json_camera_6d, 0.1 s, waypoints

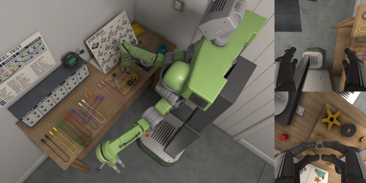R -84 -171 1503, -4 46 89, -13 88 -46, 14, tips 18 -16 131, 18 14 131, -18 9 129, -18 -10 129. L -144 374 1062, -5 46 89, -79 -57 25, 126, tips 18 74 147, 18 -74 147, -18 -74 147, -18 74 147. Base. Camera 1309, 4 -47 -88
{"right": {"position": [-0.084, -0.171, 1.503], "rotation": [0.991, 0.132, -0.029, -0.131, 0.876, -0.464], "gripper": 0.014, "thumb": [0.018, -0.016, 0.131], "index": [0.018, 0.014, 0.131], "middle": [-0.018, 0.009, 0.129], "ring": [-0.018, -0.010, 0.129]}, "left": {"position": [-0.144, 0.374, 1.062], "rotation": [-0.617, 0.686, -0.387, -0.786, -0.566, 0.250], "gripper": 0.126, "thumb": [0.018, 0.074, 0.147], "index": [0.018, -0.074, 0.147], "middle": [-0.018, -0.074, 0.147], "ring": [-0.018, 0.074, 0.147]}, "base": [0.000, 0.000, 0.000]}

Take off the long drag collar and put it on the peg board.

{"right": {"position": [-0.085, -0.167, 1.511], "rotation": [0.990, 0.143, -0.023, -0.137, 0.873, -0.468], "gripper": 0.000, "thumb": [0.018, -0.013, 0.129], "index": [0.018, 0.010, 0.129], "middle": [-0.018, 0.010, 0.130], "ring": [-0.018, -0.010, 0.129]}, "left": {"position": [-0.145, 0.374, 1.062], "rotation": [-0.624, 0.678, -0.388, -0.780, -0.568, 0.262], "gripper": 0.126, "thumb": [0.018, 0.074, 0.147], "index": [0.018, -0.074, 0.147], "middle": [-0.018, -0.074, 0.147], "ring": [-0.018, 0.074, 0.147]}, "base": [0.001, 0.000, 0.000]}
